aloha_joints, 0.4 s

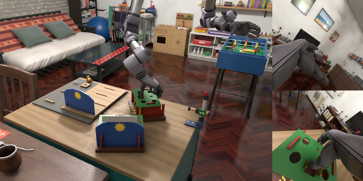R joints 1 18 84 55 -82 -89, 382 -298 874, 2 -1 -100, 13 99 -1, 68, tips 15 5 124, 24 89 125, 5 89 125, -12 43 56, -28 40 51. L joints -28 15 138 155 25 -69, 431 186 1213, 83 -52 -18, -55 -81 -21, 96, tips 15 12 123, 26 -105 124, 5 -106 125, -16 -106 122, -40 -102 103. Torso joints 664. Base. Camera 1343 -677 1443, -85 26 -46, 29 96 2
[-0.488, 0.255, 2.410, 2.697, 0.438, -1.212, 1.00, 0.015, 0.012, 0.123, 0.026, -0.105, 0.124, 0.005, -0.106, 0.125, -0.016, -0.106, 0.122, -0.040, -0.102, 0.103, 0.024, 0.322, 1.463, 0.964, -1.431, -1.555, 0.71, 0.015, 0.005, 0.124, 0.024, 0.089, 0.125, 0.005, 0.089, 0.125, -0.012, 0.043, 0.056, -0.028, 0.040, 0.051, 0.664, 0.000, 0.000, 0.000]

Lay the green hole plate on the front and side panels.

[-0.488, 0.255, 2.411, 2.698, 0.439, -1.212, 1.00, 0.015, 0.012, 0.123, 0.026, -0.105, 0.124, 0.005, -0.106, 0.125, -0.016, -0.106, 0.122, -0.040, -0.102, 0.103, 0.025, 0.322, 1.463, 0.964, -1.431, -1.554, 0.88, 0.014, -0.002, 0.124, 0.025, 0.096, 0.125, 0.005, 0.097, 0.125, -0.012, 0.041, 0.062, -0.027, 0.038, 0.056, 0.663, 0.000, 0.000, 0.000]
